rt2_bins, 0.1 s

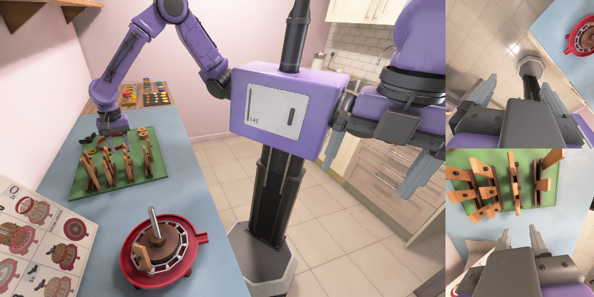R 424 -452 1044, 1 0 -100, -89 46 0, 40. L 388 259 1267, 0 0 -100, 0 -100 0, 94. Base. Camera 710 216 1468, -68 -48 -56, -59 81 2

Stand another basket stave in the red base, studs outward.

0 127 125 125 128 128 126 145 128 128 128 128 128 128 0 128 128 128
